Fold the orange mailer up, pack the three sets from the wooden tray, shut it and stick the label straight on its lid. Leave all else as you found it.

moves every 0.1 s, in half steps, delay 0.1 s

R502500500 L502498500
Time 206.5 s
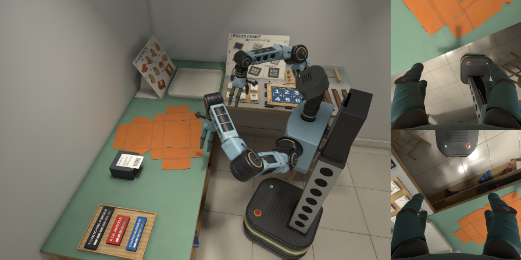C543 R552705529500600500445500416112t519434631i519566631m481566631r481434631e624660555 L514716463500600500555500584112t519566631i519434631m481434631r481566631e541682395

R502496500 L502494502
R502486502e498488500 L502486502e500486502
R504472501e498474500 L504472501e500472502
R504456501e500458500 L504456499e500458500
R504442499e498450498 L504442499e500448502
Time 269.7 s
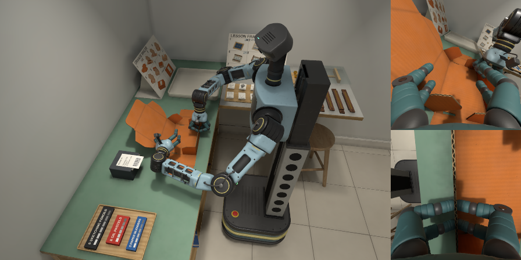C543 R498752513496598480401500516000t519494606i519506606m481506606r481494605e540708588 L460732485513522597593465496080t519548631i519452631m481452631r481548631e523720402

L542508496503502506500m500507501
L542512496501502506500
L542516494503504506500m500506501
L538518495501504506500m500504501
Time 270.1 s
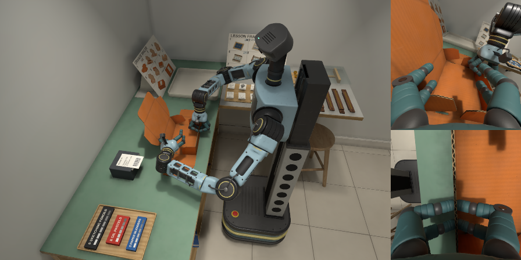C543 R498752513496598480401500516000t519494606i519506606m481506606r481494605e540708588 L466732484512521597595470495080t519548631i519452631m481455631r481548631e527720398

R500522500 L536520495503502506500m500502501
L532520498503502506500m500499500
L528522498503502504500m500497500
L522520499501502504500m500496500
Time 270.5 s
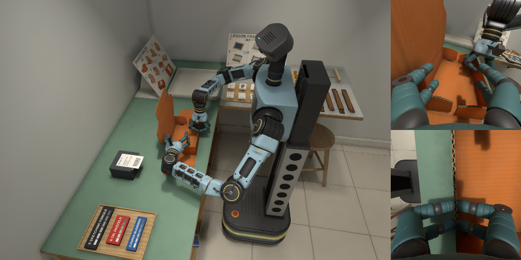C543 R499752513496598480401500516000t519494606i519506606m481506606r481494605e540708588 L472733484512521597597476493080t519548631i519452631m481458632r481548631e532721394

L516520498500502502500m500495500
Lm500494499
Lm500494499
R498524500 L500514500m500494499
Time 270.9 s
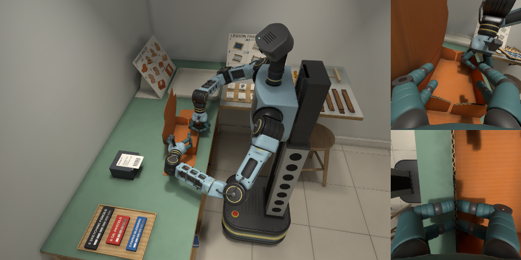C543 R499752513496598480401499516000t519494606i519506606m481506606r481494605e540708588 L475735483512521597598480492080t519548631i519452631m481456632r481548631e534722393

Lm500494499
Lm500493499
hold
L496514501501500496500
L500516498502502502500m500494499
L502520498502504512500m500493499
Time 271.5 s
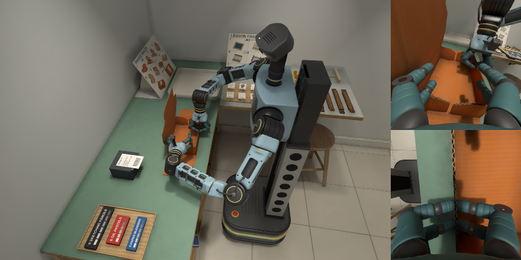C543 R499752513496598480401499516000t519494606i519506606m481506606r481494605e540708588 L475735483512521597598481492080t519548631i519452631m481453631r481548631e534722393

L504522497503504520500
L504524497503506522500t500499500i500501500m500498500r500498501
L504522497505506520500t500495500i500507500m500506500r500492500
L502520500504504516500t500491500i500513500m500513500r500487500
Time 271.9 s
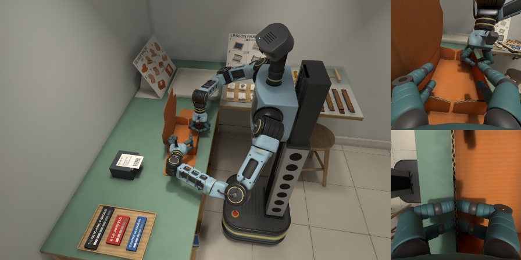C543 R499752513496598480401499516000t519494606i519506606m481506606r481494605e540708588 L476736483512521597599492489080t519548631i519452631m481452631r481548631e536723393

L501518506503502510500t500499500i500501500m500501500r500501500
L501514510t500503500i500496500m500498500
L501514510m500496500r500507500
Lm500497500
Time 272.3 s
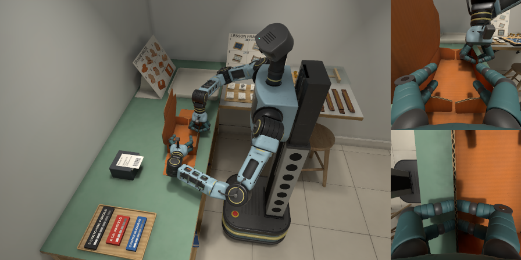C543 R498752513496598480401499516000t519494606i519506605m481506606r481494605e540708588 L477737483512521597599500488071t519544631i519457631m481456631r481543631e536724393

Lr500505500
Lr500505500
hold
hold
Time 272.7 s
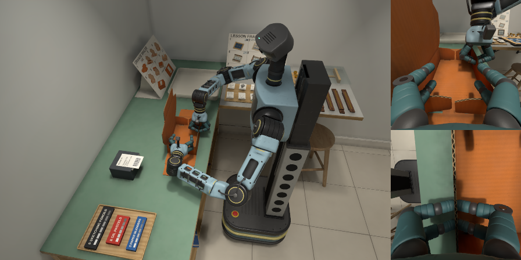C543 R498752513496598480401500516000t519494606i519506605m481506606r481494605e540708588 L477737484512521597599500488075t519546631i519454631m481453631r481545631e536724393

Lr500504499
R498504500t500505497i500492495m500492495r500508495
R498510500t500501500i500500501m500500501r500499500
R498514500t500498500i500502500m500502500r500498500
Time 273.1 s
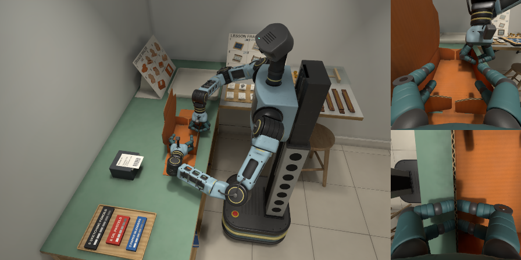C543 R499752513497598480401500516000t519493606i519506606m481507606r481494605e540708588 L477737484512521597599500487076t519546631i519454631m481453631r481546631e536724393

R500514500t500496500i500504500m500504500r500496500 Lm500500501
R498494502t500489501i500511500m500511500r500490501
R495450505t500487503i500513502m500513502r500486503
R490426514498516502500i500510502m500509502r500489503 Lm500499500r500501500
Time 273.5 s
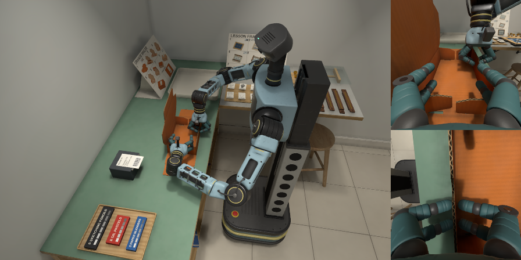C543 R498753513497598480401500516012t519485607i519513606m481514606r481487606e540709588 L476737484512521597599500488076t519546631i519454631m481454632r481548631e536724393

R485432522493544509500t500496502i500505502r500495502 Lm500499499
R476452532490570514500m500502501
R471470540488588516500i500501501m500501501 Lr500499500
R466480545488594516500
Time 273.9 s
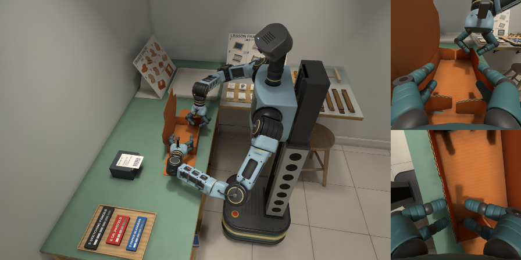C543 R495742516487597478408497540026t519479609i519520609m481521608r481479608e540706591 L477737484512521597599500488076t519546631i519454631m481455631r481548631e536724393

R462484548486596518500 Lr500499501
R462488548486598518500e525502519 Lr500499501
R462488548486598518500
R460488546488598518500
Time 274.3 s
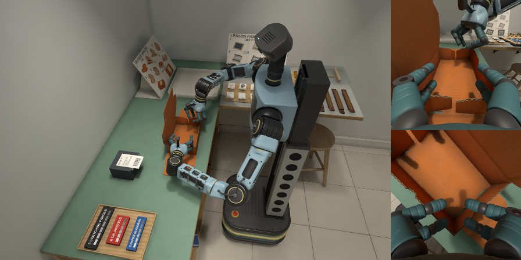C543 R489740524468593484441494581026t519479609i519521609m481521609r481479609e546707595 L477737484512521597599500488076t519546631i519454631m481454631r481547631e536724393

R460490546488598518500 Lr500499500
R462500544488592518500 Lm500498500
R467516539490584517500 Lr500499500
R474544530492564513500
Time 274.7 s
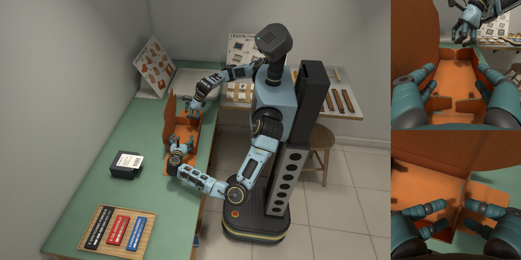C543 R483738532455589498490497599026t519479609i519521609m481521609r481479609e547708595 L477737484512521597599500488076t519546631i519454631m481454631r481546631e536724393

R484578518495540509500e517528490
R495584509t500505500i500495500m500495500r500504500
R500562502
Rt500505500i500495500m500495500r500504501
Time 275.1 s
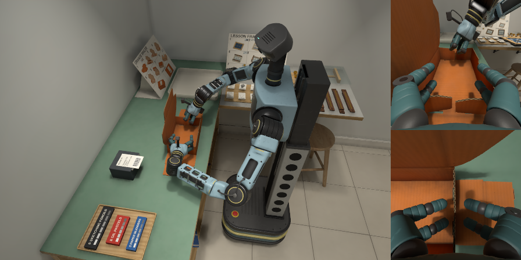C543 R480749535451587506513500599021t519481609i519519609m481519609r481481609e549713593 L477737484512521597599500488076t519546631i519454631m481454631r481546631e536724393

Rt500505500i500495500m500495500r500504501
Rt500505500i500495500m500495500r500505500
Rt500505500i500495500m500495500r500505500
Rt500505500i500495500m500495500r500505500
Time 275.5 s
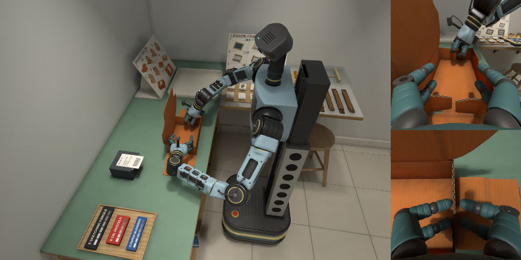C543 R480751535451587507513500599009t519487609i519513609m481513609r481486609e550714593 L477737484512521597599500488076t519546631i519454631m481454631r481546631e536724393

Rt500505500i500495500m500495500r500505500
Rt500505500i500495500m500495500r500505500
Rt500503500i500495500m500495500r500505500
Rt500501499i500499499m500500499r500501499
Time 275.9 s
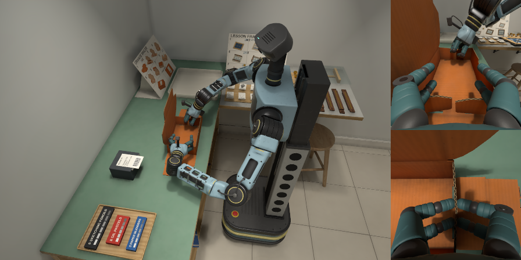C543 R480751535451587507513500599000t519493610i519508610m481508609r481492610e550714593 L477737484512521597599500488076t519546631i519454631m481454631r481546631e536724393

Rt500502497i500496496m500497497r500503497 L500512500
Rt500504496i500494494m500494495r500506495
Rt500505496i500492494m500493494r500507494
R500502500m500493495
R500506500i500493495m500494496
R500510500r500506496
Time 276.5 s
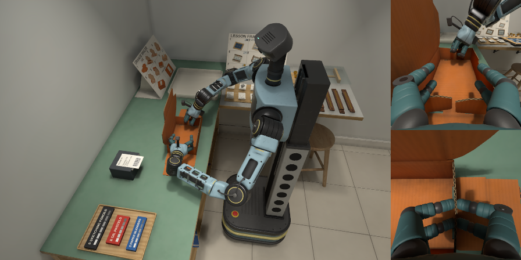C543 R480751535451587507513500599000t519493608i519507608m481507608r481493608e550714593 L477737484512521597599500488076t519546631i519454631m481454631r481546631e536724393

R502514500
R502516500
R502520500
R502524500 Lm500499501
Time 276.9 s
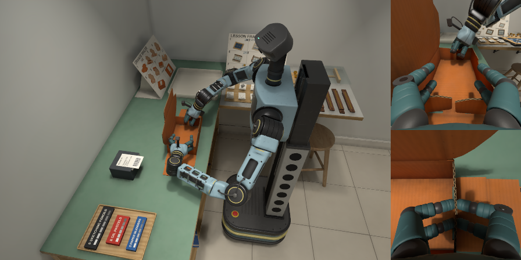C543 R480752535450586506513500599000t519493608i519507607m481507608r481493608e551714593 L477737484512521597599500487076t519546631i519454631m481454631r481545631e536724393

R502528500 Lr500501500
R502528500
R502528502 Lm500499500r500502500
hold
